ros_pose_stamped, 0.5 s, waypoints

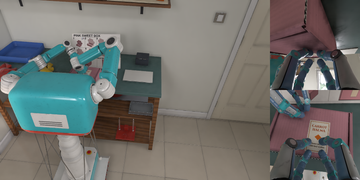R 447 -27 108, 63 3 -77, -50 -75 -44, 25, tips 0 -19 123, 20 0 123, 0 19 123, -20 0 123. L 547 18 93, -38 -63 -68, 86 4 -52, 17, tips 0 14 122, 14 0 123, 0 -16 123, -16 0 123. Base. Camera -800 -475 983, 77 3 -63, 6 -100 3
right_pose: {position: {x: 0.4465, y: -0.0267, z: 0.1078}, orientation: {x: -0.882, y: 0.329, z: -0.310, w: 0.134}}
right_gripper: {position: 0.0254}
right_thumb: {thumb_x: 0.0000, thumb_y: -0.0194, thumb_z: 0.1230}
right_index: {index_x: 0.0198, index_y: 0.0000, index_z: 0.1228}
right_middle: {middle_x: 0.0000, middle_y: 0.0195, middle_z: 0.1230}
right_ring: {ring_x: -0.0195, ring_y: 0.0000, ring_z: 0.1232}
left_pose: {position: {x: 0.5472, y: 0.0176, z: 0.0929}, orientation: {x: 0.566, y: 0.720, z: -0.398, w: 0.051}}
left_gripper: {position: 0.0168}
left_thumb: {thumb_x: 0.0000, thumb_y: 0.0141, thumb_z: 0.1223}
left_index: {index_x: 0.0145, index_y: 0.0000, index_z: 0.1228}
left_middle: {middle_x: 0.0000, middle_y: -0.0161, middle_z: 0.1234}
left_ring: {ring_x: -0.0155, ring_y: 0.0000, ring_z: 0.1232}
base: {forward: 0.0000, left: 0.0000, turn_left: 0.000}

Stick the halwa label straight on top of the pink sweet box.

right_pose: {position: {x: 0.4526, y: -0.0275, z: 0.0876}, orientation: {x: -0.894, y: 0.326, z: -0.280, w: 0.127}}
right_gripper: {position: 0.0253}
right_thumb: {thumb_x: 0.0000, thumb_y: -0.0195, thumb_z: 0.1230}
right_index: {index_x: 0.0199, index_y: 0.0000, index_z: 0.1228}
right_middle: {middle_x: 0.0000, middle_y: 0.0199, middle_z: 0.1230}
right_ring: {ring_x: -0.0194, ring_y: 0.0000, ring_z: 0.1233}
left_pose: {position: {x: 0.5473, y: 0.0177, z: 0.0894}, orientation: {x: 0.564, y: 0.723, z: -0.395, w: 0.051}}
left_gripper: {position: 0.0185}
left_thumb: {thumb_x: 0.0000, thumb_y: 0.0167, thumb_z: 0.1238}
left_index: {index_x: 0.0161, index_y: 0.0000, index_z: 0.1232}
left_middle: {middle_x: 0.0000, middle_y: -0.0159, middle_z: 0.1234}
left_ring: {ring_x: -0.0161, ring_y: 0.0000, ring_z: 0.1232}
base: {forward: -0.0002, left: 0.0000, turn_left: 0.000}
